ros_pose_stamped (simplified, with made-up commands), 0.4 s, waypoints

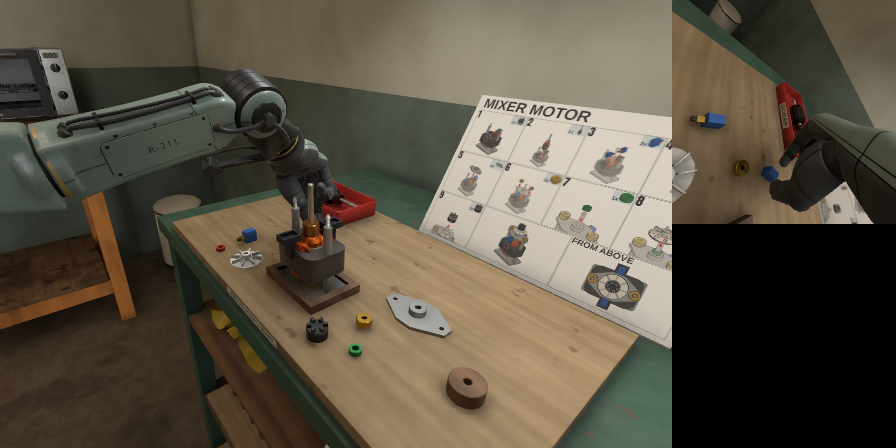R 675 248 59, 34 -14 -93, 36 93 0, 12, tips 20 34 148, 21 78 150, 8 52 89, -14 48 79. Camera 524 -346 350, 27 86 -43, 96 -29 2
pose: {position: {x: 0.6752, y: 0.2481, z: 0.0591}, orientation: {x: 0.182, y: 0.965, z: -0.035, w: 0.185}}
gripper: {position: 0.0119}
thumb: {thumb_x: 0.0198, thumb_y: 0.0340, thumb_z: 0.1482}
index: {index_x: 0.0205, index_y: 0.0778, index_z: 0.1497}
middle: {middle_x: 0.0084, middle_y: 0.0522, middle_z: 0.0893}
ring: {ring_x: -0.0135, ring_y: 0.0484, ring_z: 0.0790}

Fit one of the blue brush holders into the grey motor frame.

pose: {position: {x: 0.6750, y: 0.2472, z: 0.0413}, orientation: {x: 0.184, y: 0.965, z: -0.034, w: 0.183}}
gripper: {position: 0.0145}
thumb: {thumb_x: 0.0198, thumb_y: 0.0320, thumb_z: 0.1489}
index: {index_x: 0.0207, index_y: 0.0798, index_z: 0.1503}
middle: {middle_x: 0.0084, middle_y: 0.0523, middle_z: 0.0895}
ring: {ring_x: -0.0135, ring_y: 0.0484, ring_z: 0.0799}
